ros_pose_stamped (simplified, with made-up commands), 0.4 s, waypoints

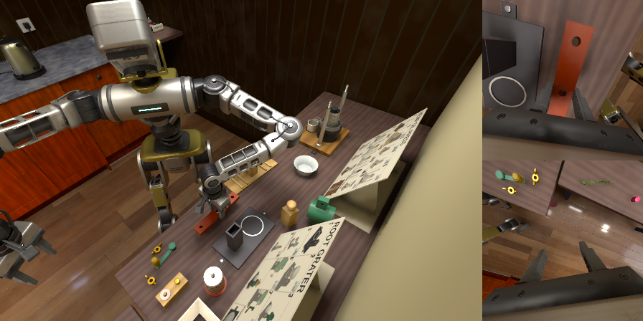R 524 -271 247, 0 0 -100, 97 -26 0, 63. L 328 168 61, -1 0 -100, -77 -64 1, 38. Base. Camera 837 204 846, -69 9 -72, 16 99 -4
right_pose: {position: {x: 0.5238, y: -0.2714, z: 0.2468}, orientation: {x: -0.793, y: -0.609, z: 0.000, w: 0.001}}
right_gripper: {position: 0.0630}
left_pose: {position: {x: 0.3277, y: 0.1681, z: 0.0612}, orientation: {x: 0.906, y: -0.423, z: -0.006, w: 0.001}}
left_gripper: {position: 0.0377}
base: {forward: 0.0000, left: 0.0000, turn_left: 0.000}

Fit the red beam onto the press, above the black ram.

right_pose: {position: {x: 0.5233, y: -0.2717, z: 0.2467}, orientation: {x: -0.793, y: -0.609, z: 0.000, w: 0.001}}
left_pose: {position: {x: 0.3285, y: 0.1682, z: 0.1808}, orientation: {x: 0.906, y: -0.423, z: -0.004, w: 0.000}}
left_gripper: {position: 0.0277}
